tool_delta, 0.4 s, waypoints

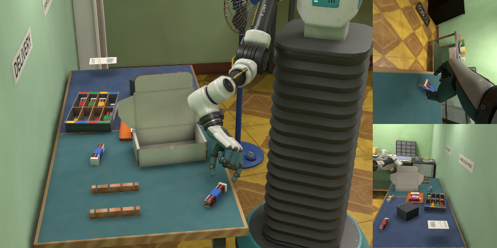R 100 829 1299, -21 87 -45, 88 -3 -47, 32, tips 15 14 124, 15 79 126, 6 44 74, -10 40 66, -22 39 60. Base. Camera 881, 0 46 89, 100 1 0

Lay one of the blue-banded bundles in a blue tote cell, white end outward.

R510497520500500500492t500505500i500492500m500500500r500500500l500500500 B500500500
